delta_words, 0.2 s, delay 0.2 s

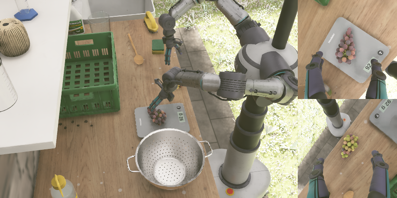R 82 876 1117, 19 96 -20, -65 -3 -76, 83, tips 0 -50 96, 8 49 97, -8 49 97. L 14 910 862, -26 95 14, 80 13 58, 83, tips 0 50 96, 8 -49 97, -8 -49 97. Camera 1027, -3 71 70, 100 4 0

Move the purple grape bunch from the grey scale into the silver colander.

R right 0 L left 8 down 52 near 1 close 9t500497500i500503500m500503500
